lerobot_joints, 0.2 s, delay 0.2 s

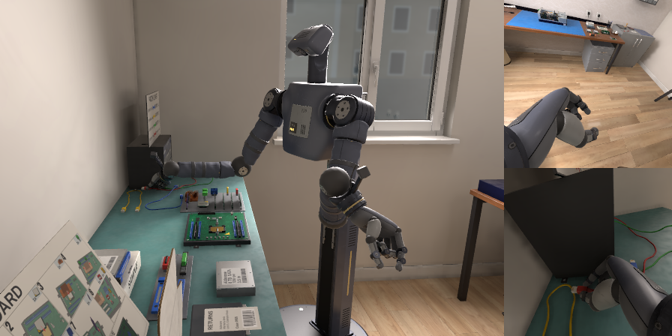R joints 19 19 11 71 -41 -74 136, 542 -602 30, 58 -46 -67, -62 -78 1, 1, tips 14 34 124, 16 56 126, 6 45 63, -10 42 56, -22 42 51. L joints 19 10 43 108 -49 -99 114, 340 647 169, 37 62 -70, 92 -34 19, 17, tips 15 -24 124, 15 -69 125, 6 -43 74, -9 -40 65, -22 -39 59. Torso joints 788. Base. Camera 980 1167 577, -48 -84 -25, -87 49 1
{"right_j1.pos": 18.7, "right_j2.pos": 18.6, "right_j3.pos": 10.9, "right_j4.pos": 71.2, "right_j5.pos": -41.3, "right_j6.pos": -73.7, "right_j7.pos": 136.0, "right_grip.pos": 1, "right_thumb_x.pos": 14.3, "right_thumb_y.pos": 34.2, "right_thumb_z.pos": 124.1, "right_index_x.pos": 16.3, "right_index_y.pos": 56.3, "right_index_z.pos": 126.1, "right_middle_x.pos": 6.4, "right_middle_y.pos": 44.5, "right_middle_z.pos": 63.0, "right_ring_x.pos": -10.0, "right_ring_y.pos": 41.7, "right_ring_z.pos": 56.4, "right_little_x.pos": -21.7, "right_little_y.pos": 41.9, "right_little_z.pos": 51.4, "left_j1.pos": 18.9, "left_j2.pos": 9.6, "left_j3.pos": 42.6, "left_j4.pos": 108.3, "left_j5.pos": -49.5, "left_j6.pos": -98.7, "left_j7.pos": 113.7, "left_grip.pos": 18, "left_thumb_x.pos": 15.2, "left_thumb_y.pos": -24.4, "left_thumb_z.pos": 124.3, "left_index_x.pos": 15.2, "left_index_y.pos": -69.5, "left_index_z.pos": 125.3, "left_middle_x.pos": 6.1, "left_middle_y.pos": -43.0, "left_middle_z.pos": 73.7, "left_ring_x.pos": -9.4, "left_ring_y.pos": -39.6, "left_ring_z.pos": 65.5, "left_little_x.pos": -21.5, "left_little_y.pos": -38.7, "left_little_z.pos": 59.3, "t1.pos": 788.5, "forward.pos": 0.0, "left.pos": 0.0, "turn_left.pos": 0.0}

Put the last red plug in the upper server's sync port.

{"right_j1.pos": 11.4, "right_j2.pos": 18.8, "right_j3.pos": 12.9, "right_j4.pos": 91.4, "right_j5.pos": -37.5, "right_j6.pos": -83.0, "right_j7.pos": 126.6, "right_grip.pos": 0, "right_thumb_x.pos": 18.9, "right_thumb_y.pos": 68.3, "right_thumb_z.pos": 108.1, "right_index_x.pos": 22.9, "right_index_y.pos": 21.4, "right_index_z.pos": 107.0, "right_middle_x.pos": 6.4, "right_middle_y.pos": 44.6, "right_middle_z.pos": 62.9, "right_ring_x.pos": -10.1, "right_ring_y.pos": 42.8, "right_ring_z.pos": 55.9, "right_little_x.pos": -21.4, "right_little_y.pos": 42.0, "right_little_z.pos": 51.2, "left_j1.pos": 18.9, "left_j2.pos": 9.6, "left_j3.pos": 42.6, "left_j4.pos": 108.3, "left_j5.pos": -49.4, "left_j6.pos": -98.7, "left_j7.pos": 113.7, "left_grip.pos": 17, "left_thumb_x.pos": 15.2, "left_thumb_y.pos": -24.5, "left_thumb_z.pos": 124.3, "left_index_x.pos": 14.9, "left_index_y.pos": -69.8, "left_index_z.pos": 125.6, "left_middle_x.pos": 6.0, "left_middle_y.pos": -43.2, "left_middle_z.pos": 74.1, "left_ring_x.pos": -9.5, "left_ring_y.pos": -39.7, "left_ring_z.pos": 64.7, "left_little_x.pos": -21.4, "left_little_y.pos": -38.7, "left_little_z.pos": 59.4, "t1.pos": 788.5, "forward.pos": 0.0, "left.pos": 0.0, "turn_left.pos": 0.0}
